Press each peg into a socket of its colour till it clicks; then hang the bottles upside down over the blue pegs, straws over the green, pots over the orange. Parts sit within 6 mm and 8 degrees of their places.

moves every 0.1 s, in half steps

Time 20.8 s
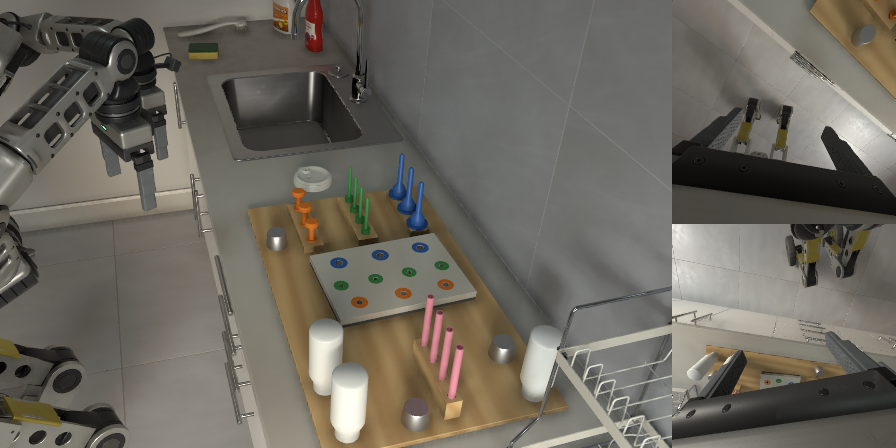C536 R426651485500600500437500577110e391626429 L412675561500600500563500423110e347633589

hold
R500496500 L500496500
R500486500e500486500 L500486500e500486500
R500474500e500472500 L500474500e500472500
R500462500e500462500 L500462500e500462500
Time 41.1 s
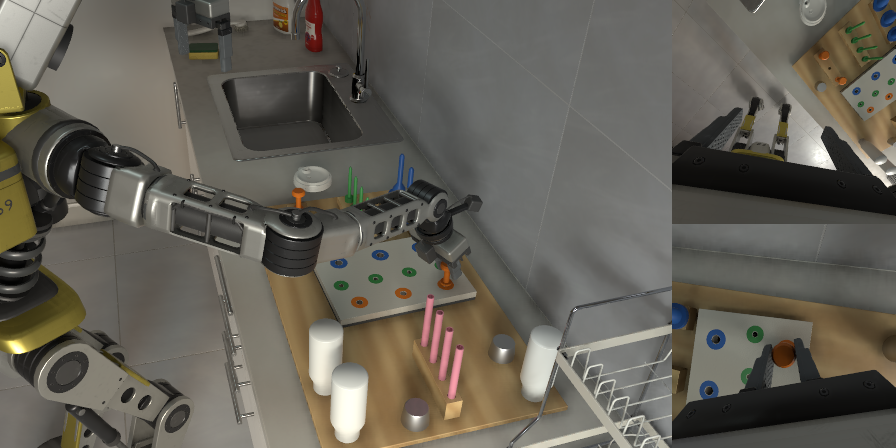C536 R562718522533591526562500422029e489658463 L440638579500600500577500436110e372596594

R500538500
R500538500
hold
hold
hold
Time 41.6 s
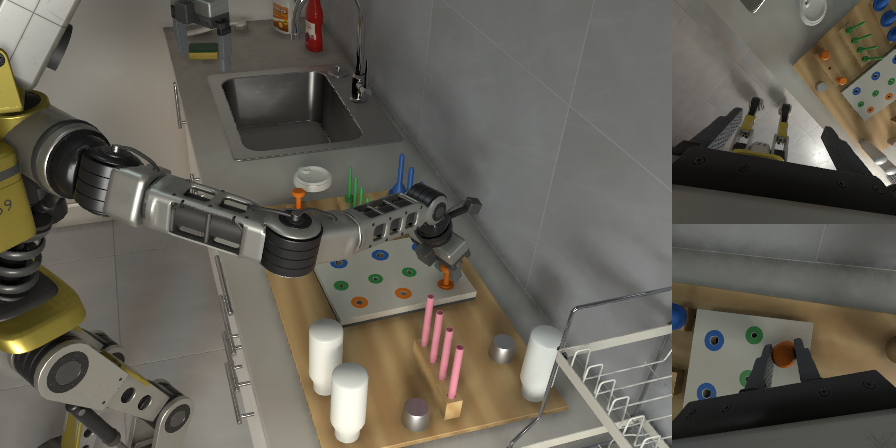C536 R562720522534590526562500421029e489658463 L440638579500600500577500436110e372596594

R499514498
R499500498
R500498500
hold
hold
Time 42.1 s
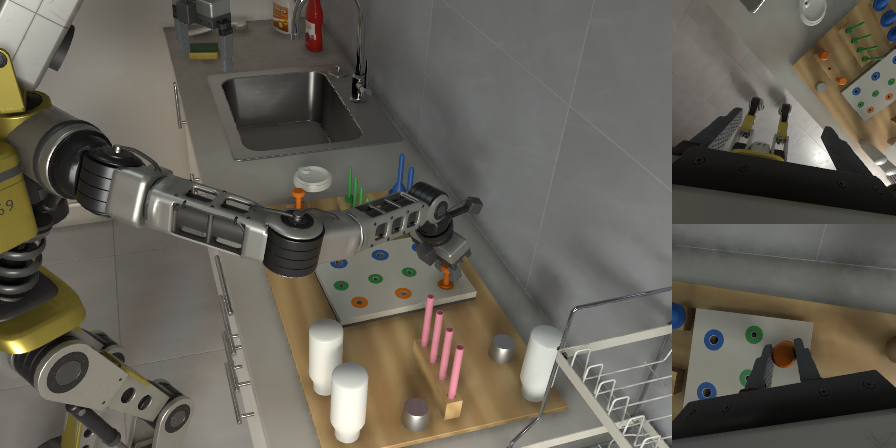C536 R562720522532591525562500422029e489658463 L441638579500600500577500436110e372597594

hold
R500496500500500500518
hold
hold
hold
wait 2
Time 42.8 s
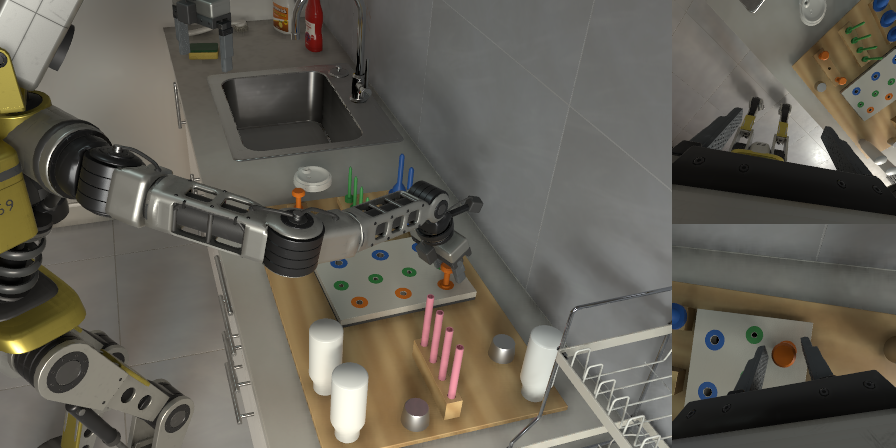C536 R562719522532591525562500422047e489658463 L441638579500600500577500436110e372596594

R494482496
R488460492
R480434490
R467422491
R446436507
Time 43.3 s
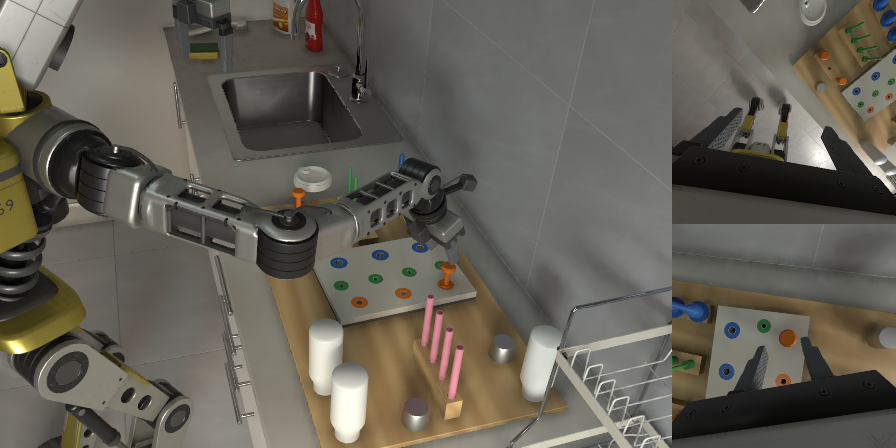C536 R557707521532591525562500422047e487653457 L441638579500600500577500436110e372596594

R425460528502502499500
R415484541503504497500
R411496545503504497500
R410502548504504498500
R410500548504504498500e503494503
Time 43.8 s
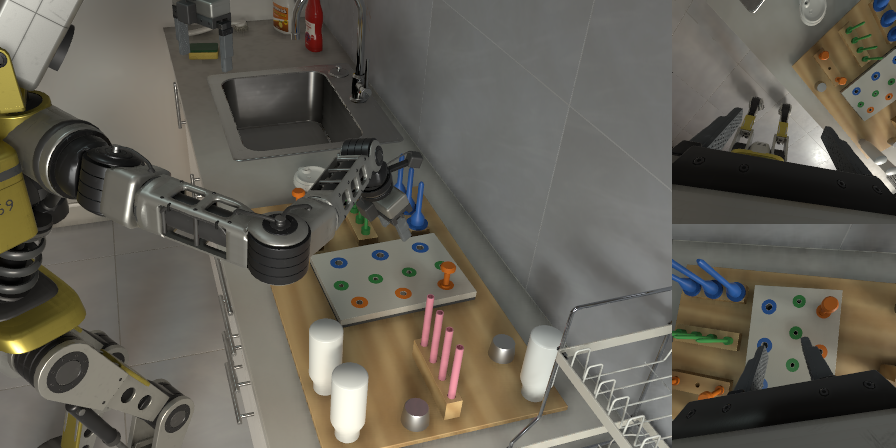C536 R535701531536590526560500420047e485651451 L441638579500600500577500436110e372596594

R410500548503504497500
R410498548503504497500
R410502548502504499500
R411500550502504499500
R412500547503504497500
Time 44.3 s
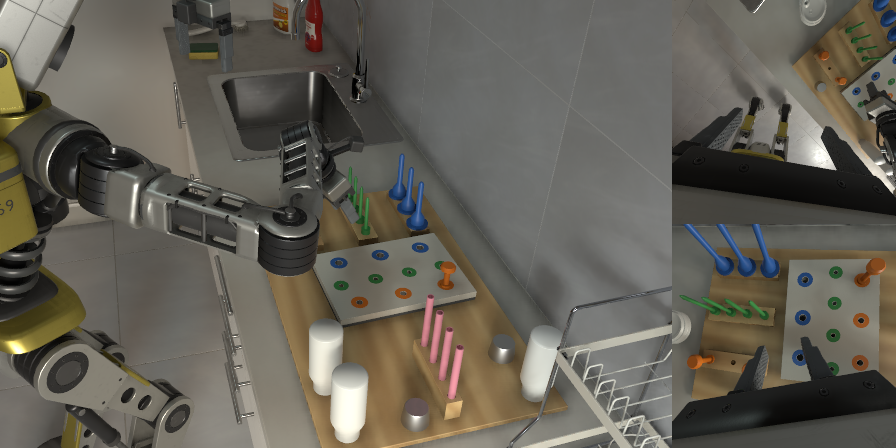C536 R511701544540588527557500418047e488653457 L441638579500600500577500436110e372597594

R412502547503504497500
R417514545504504498500
R426526541504504498500
R452536524
R480538509499502498500
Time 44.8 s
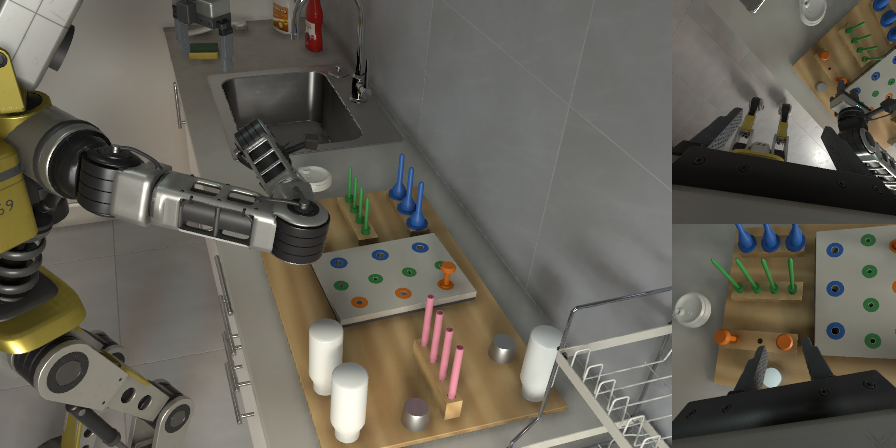C536 R491707555543586528554500416047e491659471 L441638580500600500577500436110e372597594

R496526502
hold
R500500500
hold
R501502502
R506512504
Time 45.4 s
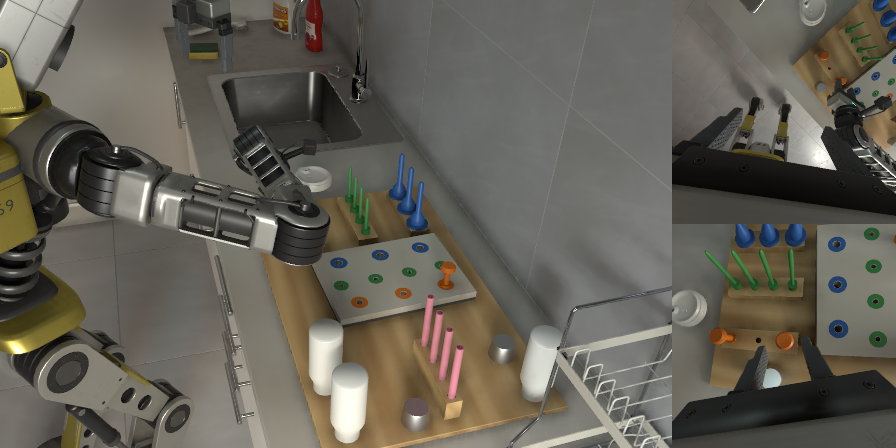C536 R491709556544586527553500415047e491660472 L441638579500600500577500436110e372597594

R510526507
R515538509e500506504
R516542510
R516538510
R512532508
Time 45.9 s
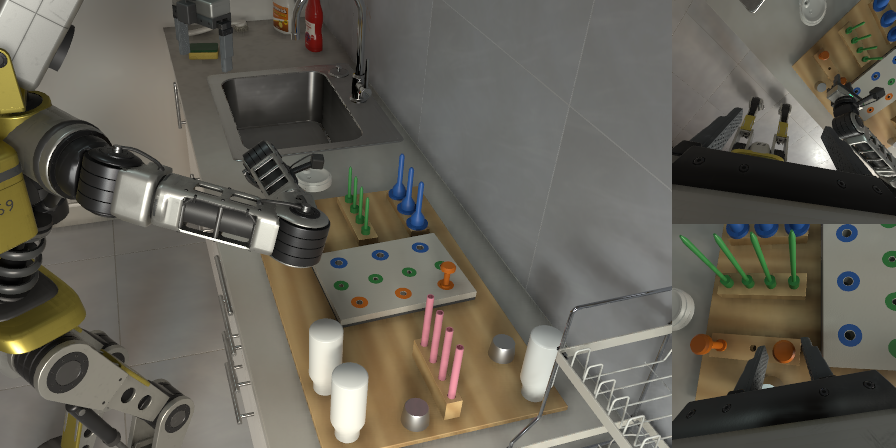C536 R495719558543586527553500415047e491663474 L441638579500600500577500436110e372597594

R506520504
hold
R500500500
R500500500502500499491
hold
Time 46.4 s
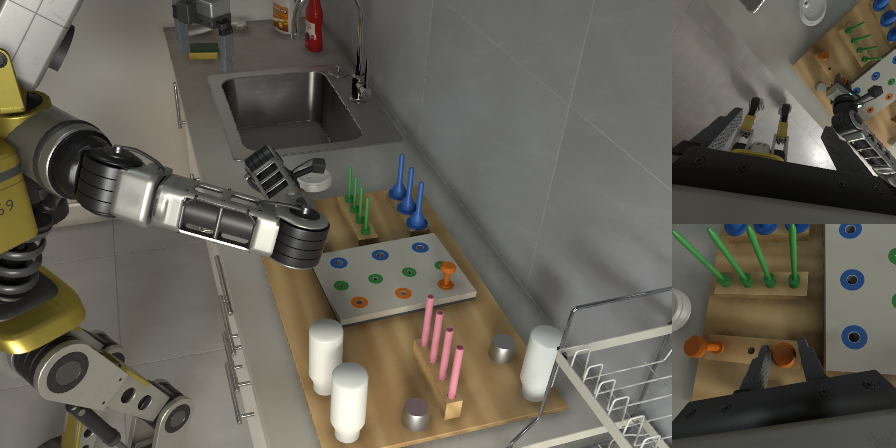C536 R495721558544586528553500415038e490664474 L441638579500600500577500436110e372597594

hold
hold
R500500500498500501462
hold
hold
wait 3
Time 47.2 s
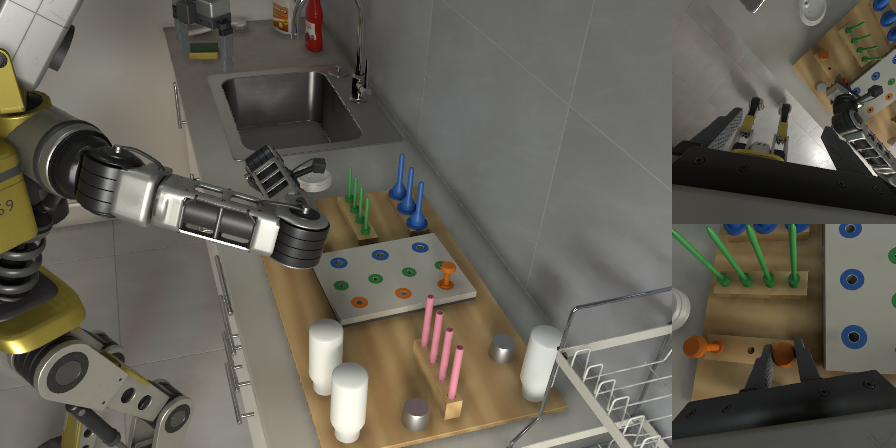C536 R495721558544586527553500415029e490664474 L441638579500600500577500436110e372597594

R500480500
R503460497
R518452483
R537458465
R559470446501504502500
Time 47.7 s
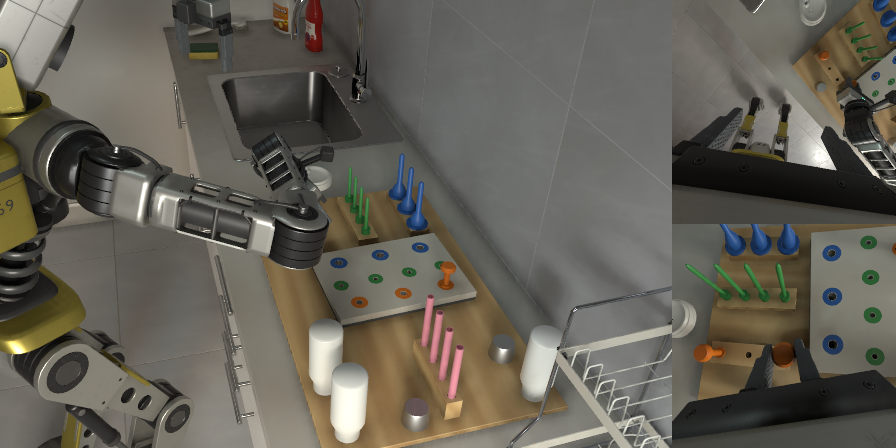C536 R501711553543586527553500415029e490659469 L441638579500600500577500436110e372597594

R573484433500506500500
R579494428500506500500
R579498428500506500500
R578500426500506500500
R578500426500506500500
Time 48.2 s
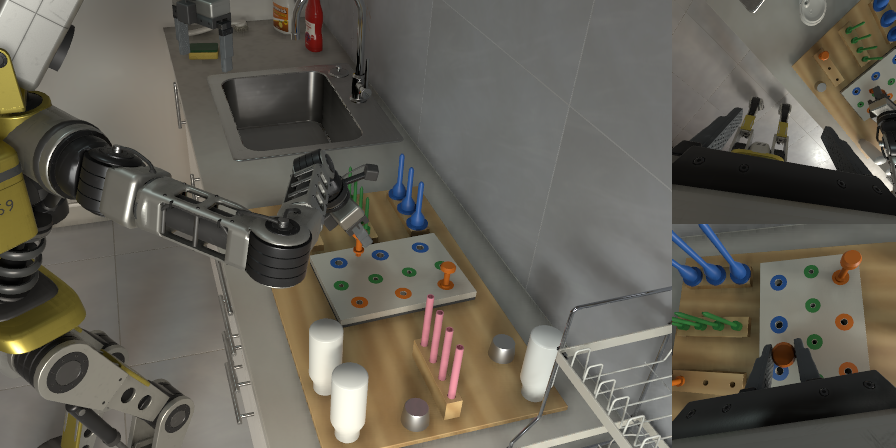C536 R522710533545586525548500412029e485653451 L441638579500600500577500436110e372597594

R578502426500506500500
R576504430499506498500
R566508439499504498500
R554512451500504500500
R539518465500504500500
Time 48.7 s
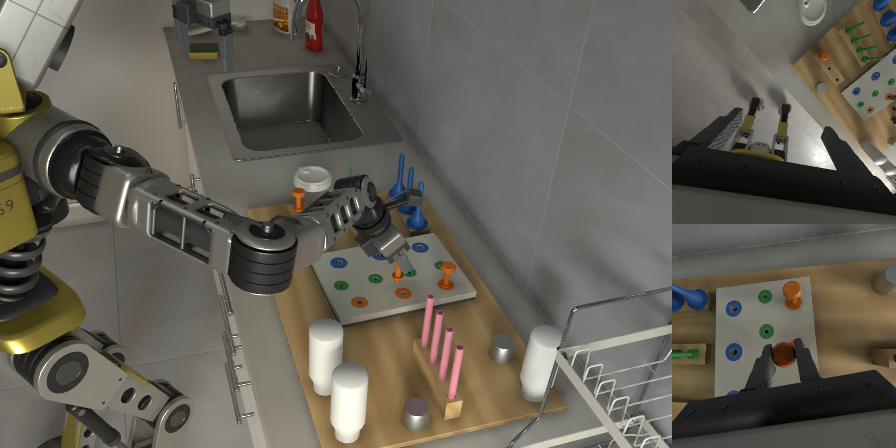C536 R539712517546586523544500410029e480649443 L441638579500600500577500436110e372597594

R525522478
R512518488
R503510497
hold
hold
hold
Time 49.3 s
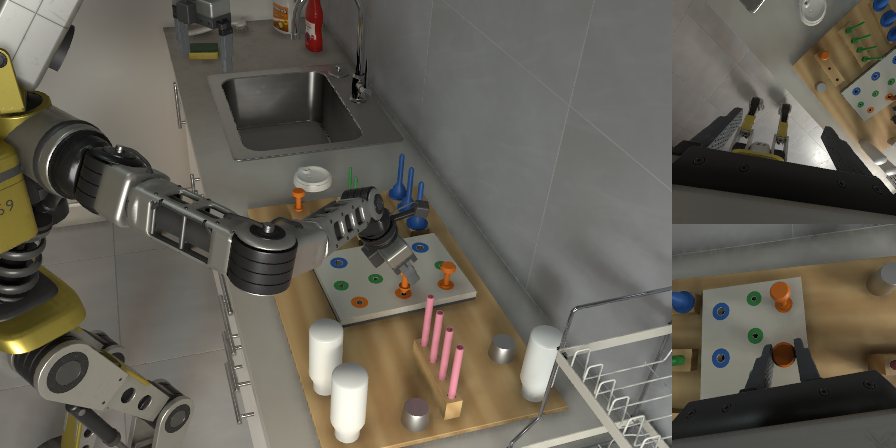C536 R541715515546586522544500410029e480650442 L441638579500600500577500436110e372597594

R499500503
R499502503
R499506503
R500514500
R500520500
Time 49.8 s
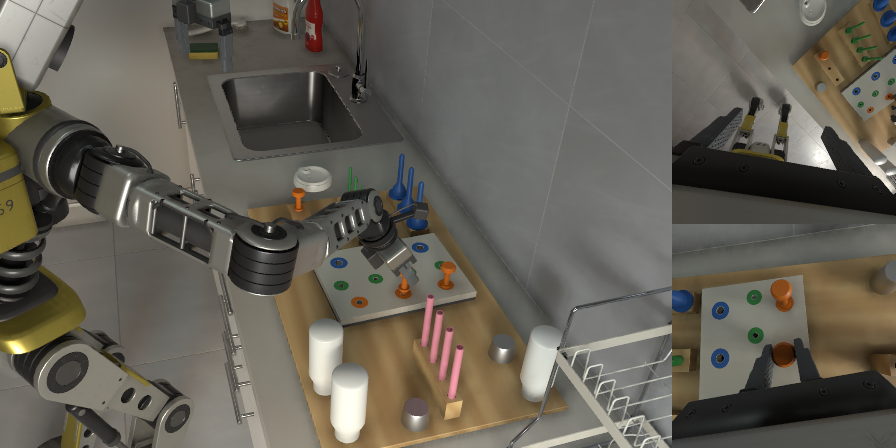C536 R541717515546586522544500410029e480650443 L441638579500600500577500436110e372597594

R499524498
R497526499
hold
hold
hold
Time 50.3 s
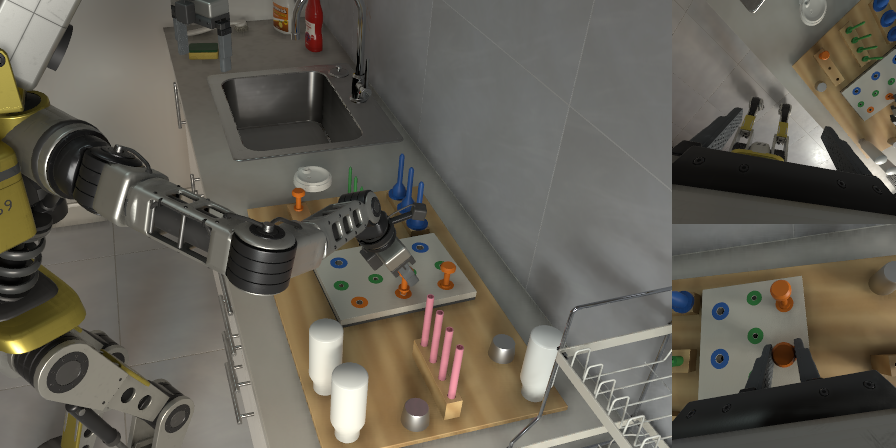C536 R541717515548585523543500410029e480650443 L440638579500600500577500436110e372597594

R500516500
R501496502
R500484500
R500476500
hold
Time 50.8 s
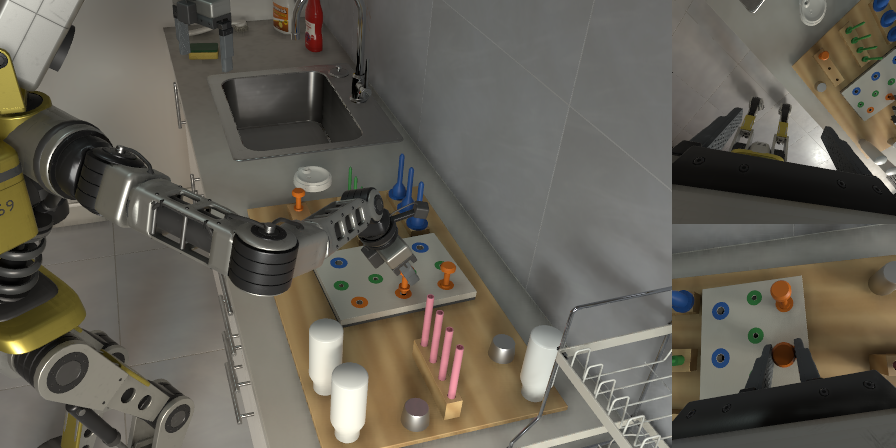C536 R541715515546586522544500410029e480650443 L441638579500600500577500436110e372597594

R498492501
hold
hold
R500504500
R502506499
R501510497
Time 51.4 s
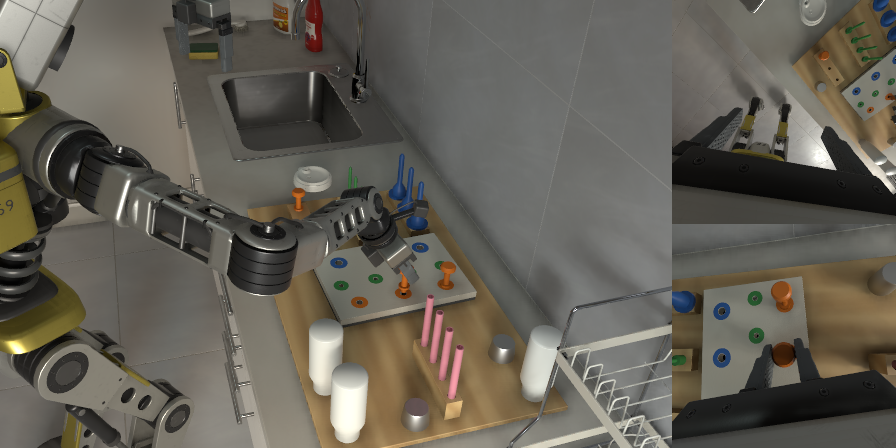C536 R541715515546586522544500410029e480650443 L441638579500600500577500436110e372597594

R499514498
R500520500
R500524500
R500520500
hold
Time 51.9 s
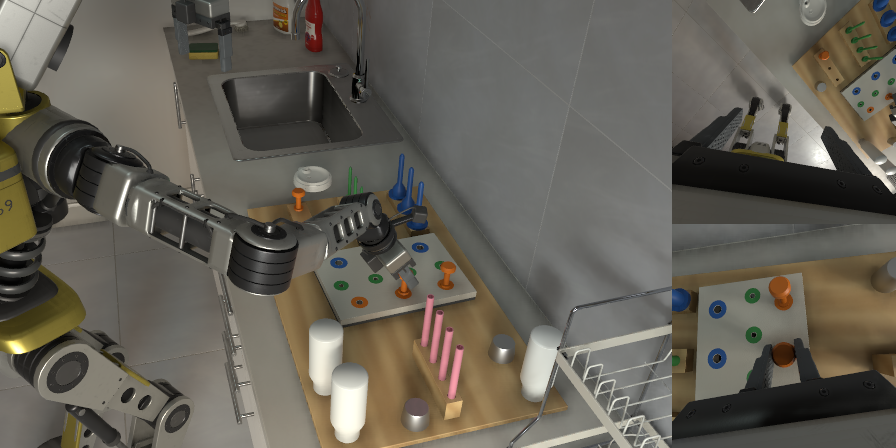C536 R541718515547585523544500410029e481650443 L440638579500600500577500436110e372596594

hold
R500528500
R500536500
R499536498
hold
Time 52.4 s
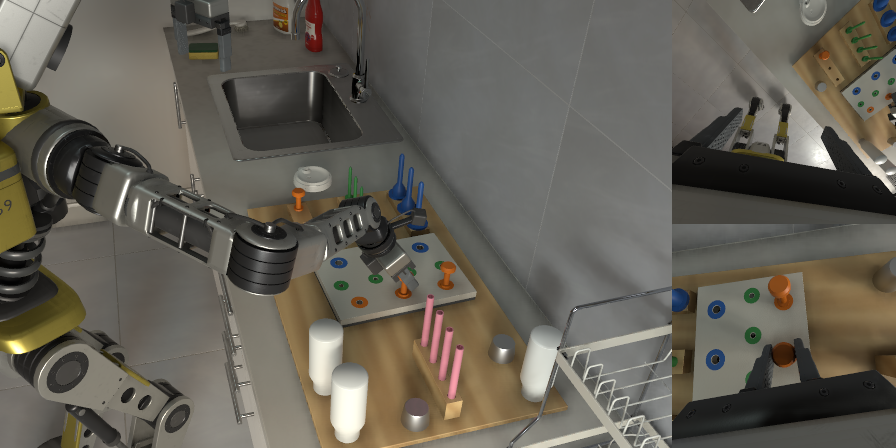C536 R541719515548585523543500410029e481651443 L440638579500600500577500436110e372597594

hold
R499514498
R499502498
R499498498
hold
hold
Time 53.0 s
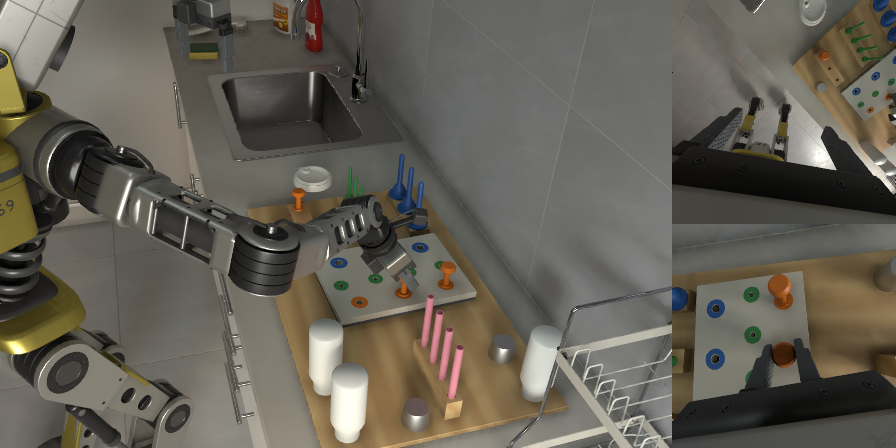C536 R541719515546586523544500410029e481651443 L441638580500600500577500436110e372597594

hold
R499498498500500500518
hold
hold
hold
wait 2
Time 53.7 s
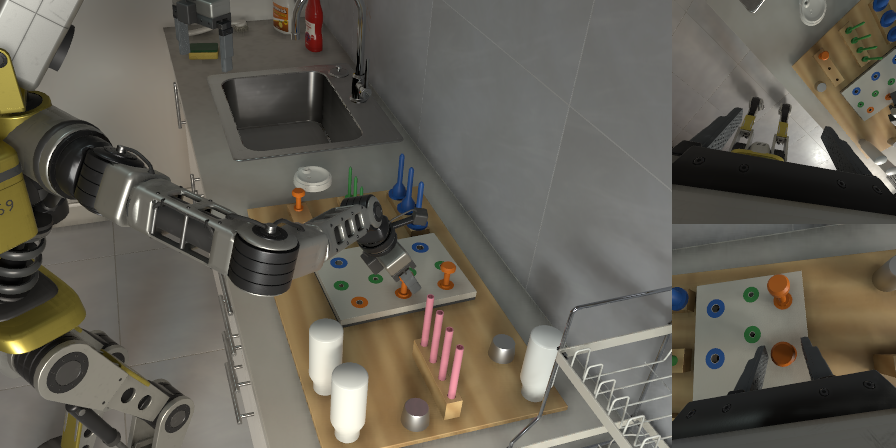C536 R541719515546586523544500410047e481650443 L441638579500600500577500436110e372597594

R492478497
R484454494
R472432497
R460428509500498500500
R447452542500494500500
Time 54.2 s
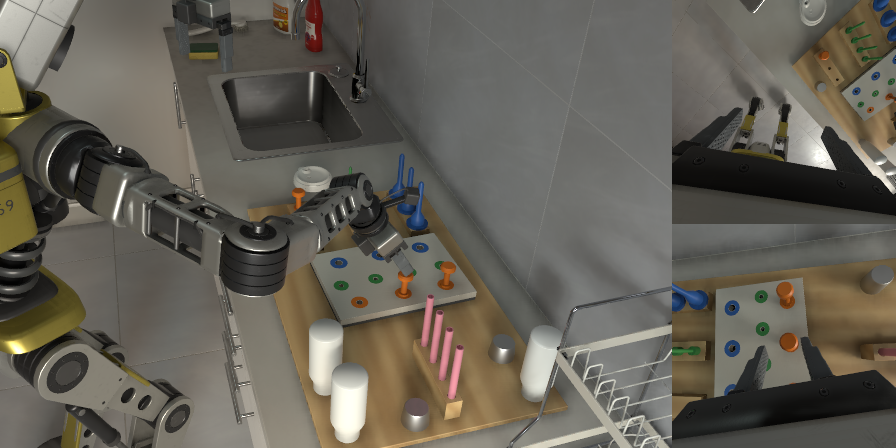C536 R535706515546586523544500410047e478647439 L441638579500600500577500436110e372597594

R437482573500490500500
R431498589500488500500
R432502591501488502500e534520555
R434500590501488502500e533518562
R433500588500488500500e532516569
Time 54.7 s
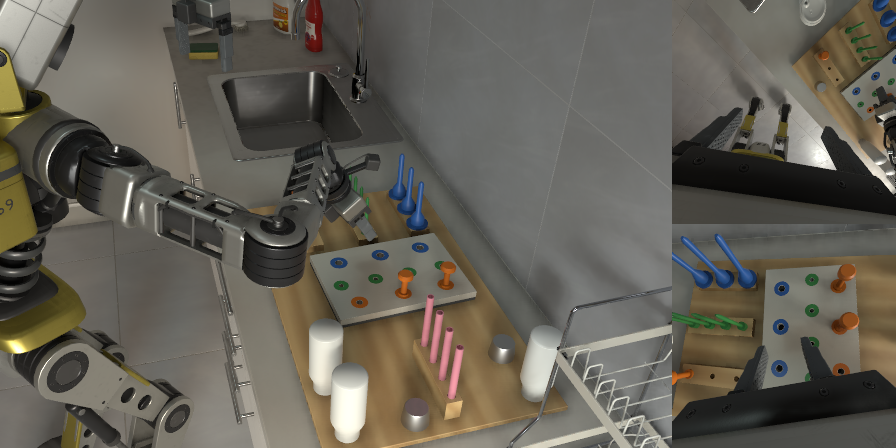C536 R518704537543586528553501415047e485651451 L441638579500600500577500436110e372596594

R430502587500488500500e529520577
R431500589500488500500e525526583
R431500589500490500500e521524589
R433500588500490500500
R433500588500488500500
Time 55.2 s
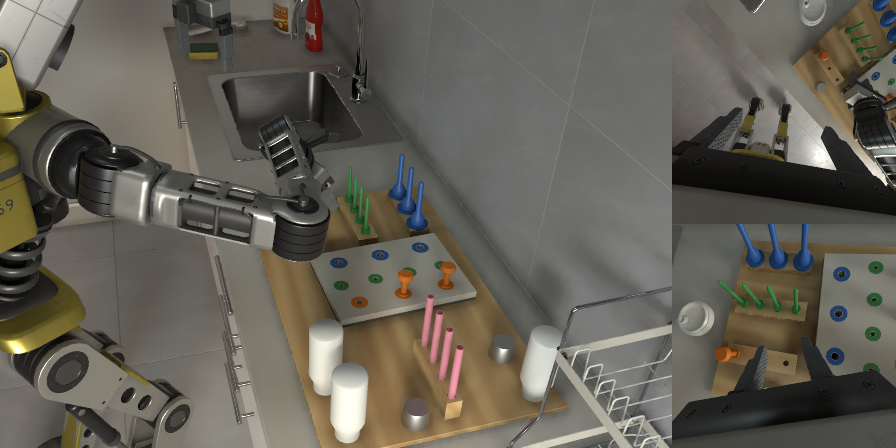C536 R500704561541586532562500421047e491657473 L441638579500600500577500436110e372596594

R433500588500488500500
R433500588500488500500
R438504581500490500500
R457520555500492500500
R479532525503492501500
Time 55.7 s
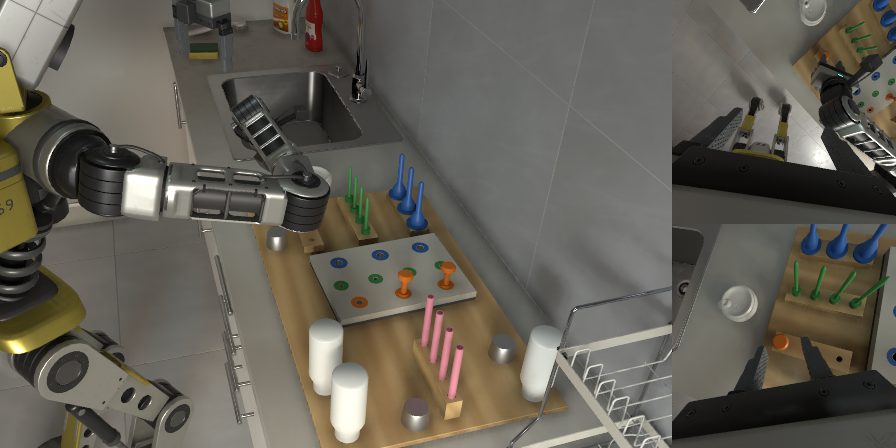C536 R484705583537586535569499428047e490662497 L441638580500600500577500436110e372596594

R494524507
R498508501500498500500
hold
hold
R506514504e501496502
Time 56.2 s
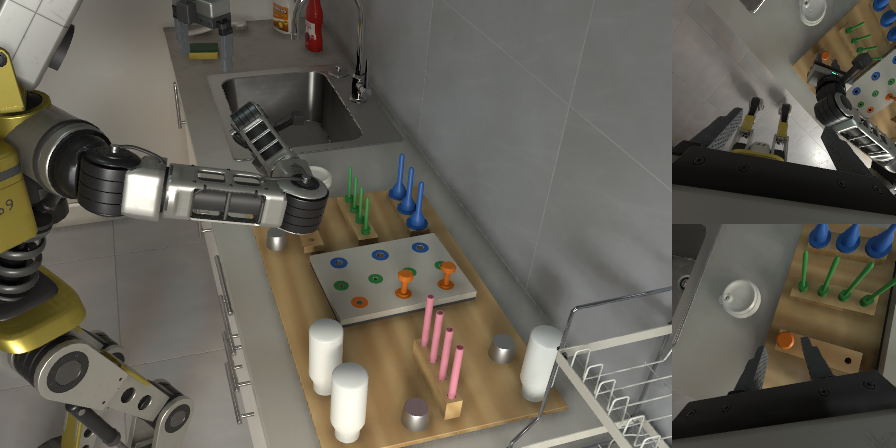C536 R483709584537586536571500429047e490664497 L441638579500600500577500436110e372596594

R510528508e499504503
R512538512
R513544514
R512542512
R509532511
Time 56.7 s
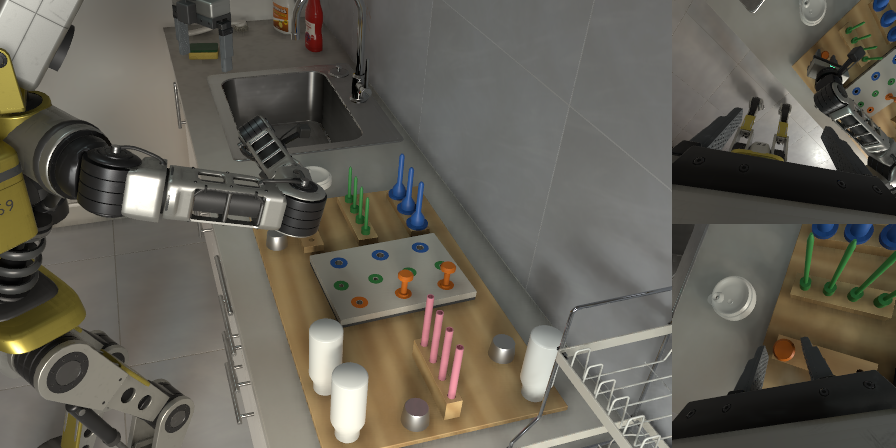C536 R486718587536586536570500429047e489667498 L441638579500600500577500436110e372597594

R505518506
hold
hold
R499500498500500500491
hold
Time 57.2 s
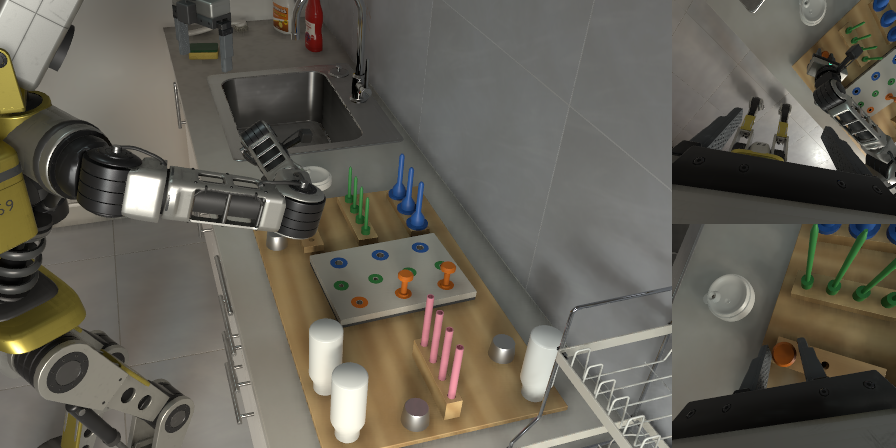C536 R486721587536586536571500429038e489668499 L441638579500600500577500436110e372597594

hold
hold
R500500500500500500462
hold
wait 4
R500482500
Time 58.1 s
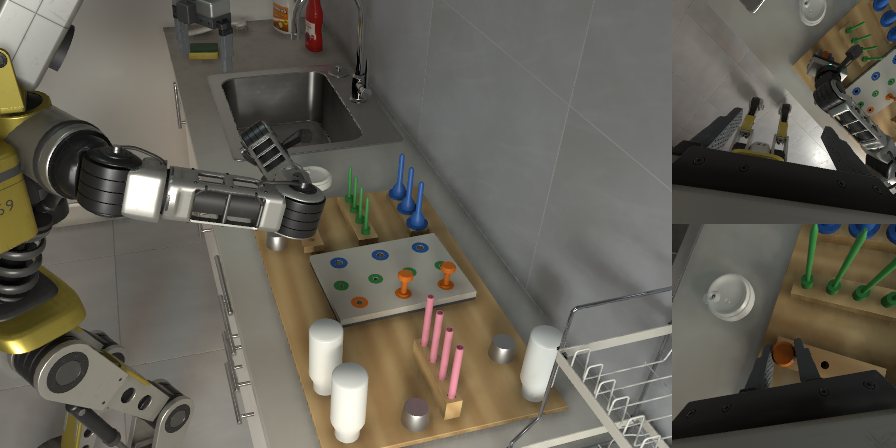C536 R486721587536586536571500429029e489668499 L441638579500600500577500436110e372597594

R503462497
R510452478
R518456454500502500500
R531470428500504500500
R539484412500506500500
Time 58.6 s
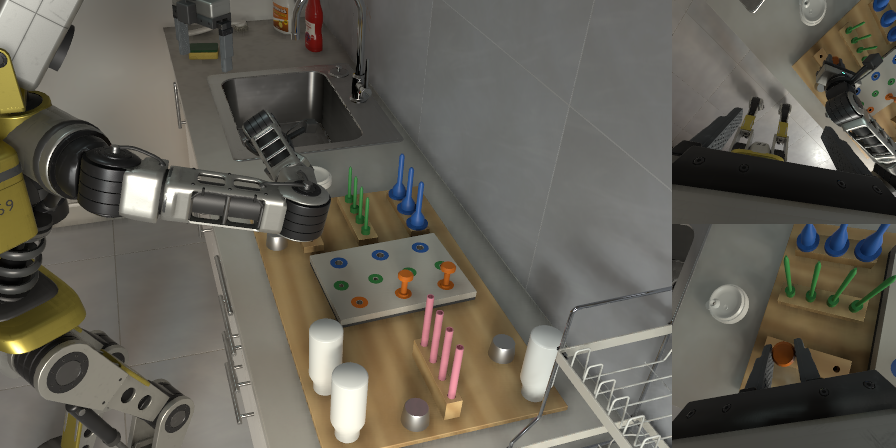C536 R490710578537586536570500428029e491663489 L441638579500600500577500436110e372597594

R542494404500506500500
R543498401500504500500
R543500401498504501500e488470398
R543500403498506501500e482466403
R542502404500506500500
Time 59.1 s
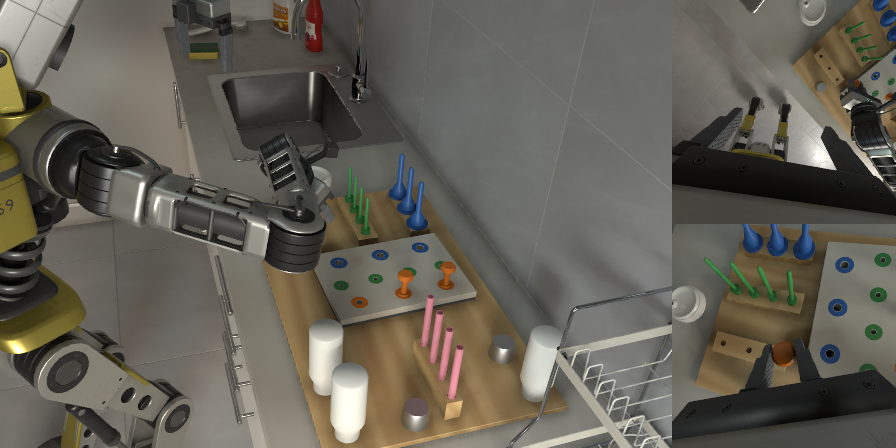C536 R501710552539586534566500425029e489656462 L441638579500600500577500436110e372596594

R541502402500504500500
R543500401500504500500
R543500401500506500500
R542502404500506500500
R541504406498504501500
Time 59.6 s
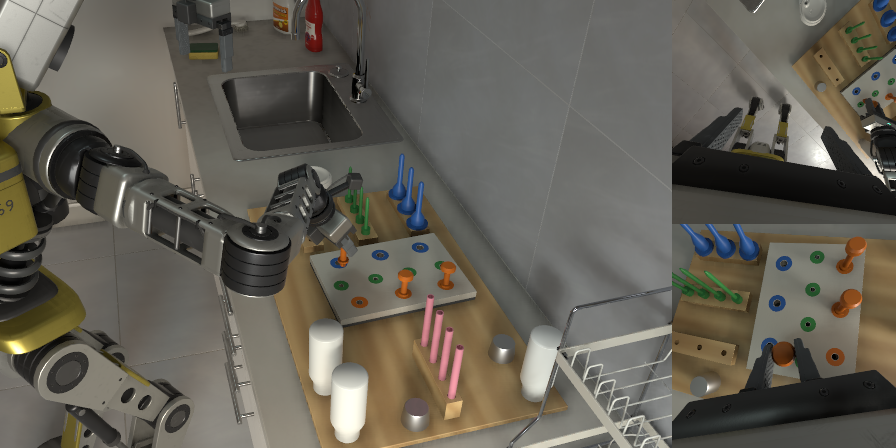C536 R511710528540586533563500422029e477647438 L441638579500600500577500436110e372597594

R537508417498504501500
R528512432500504500500
R521518451500504500500
R514522467
R509518485
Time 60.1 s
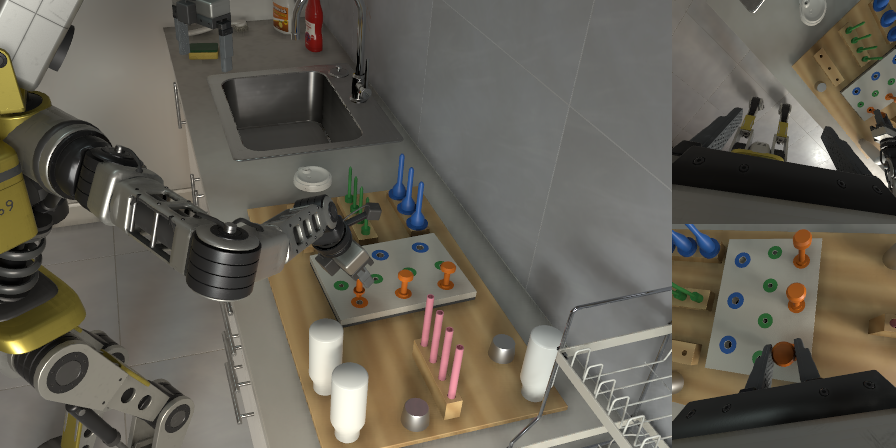C536 R519713509541586531560501420029e469641430 L441638579500600500577500436110e372597594

R503510497
hold
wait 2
R498500501
R498502501
R498508501
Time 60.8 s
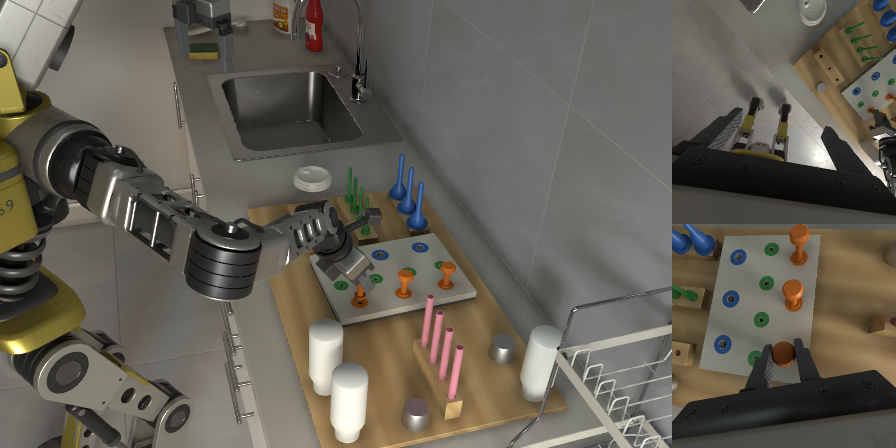C536 R519715508541586531560500420029e469641430 L441638579500600500577500436110e372597594

R498514501
R500520500
R500522500
R500520500
hold
hold
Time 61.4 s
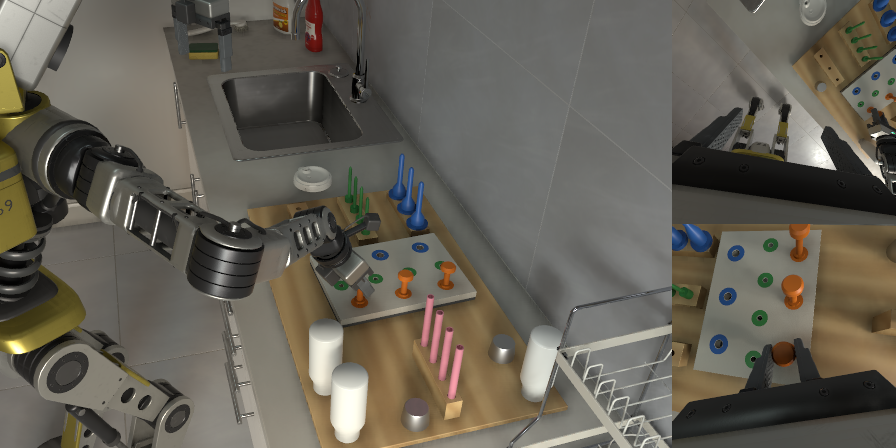C536 R519718508542585531560500420029e470642431 L440638579500600500577500436110e372597594

R500526500
R500536500
R497536499
hold
hold
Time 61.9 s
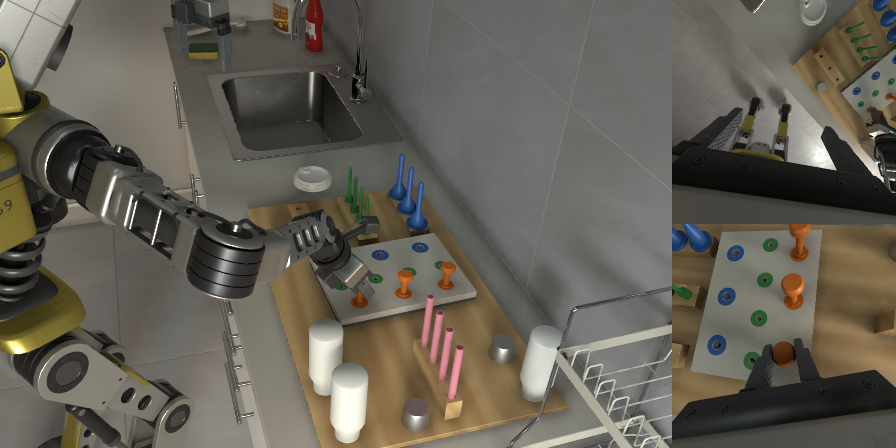C536 R519719508543584532560500420029e470642431 L440638579500600500577500436110e372597594

R497512499
R497500499
R497496499
hold
hold
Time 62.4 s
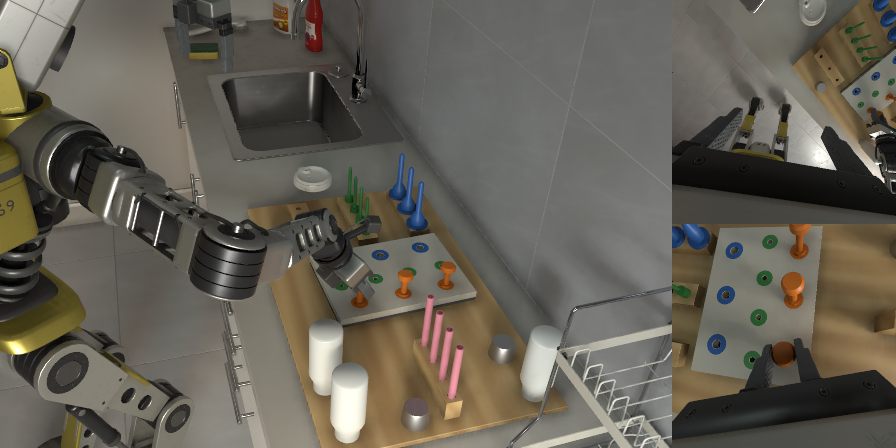C536 R519719508541586531560500420029e470642431 L441638580500600500577500436110e372597594

hold
R497496499500500500518
hold
hold
hold
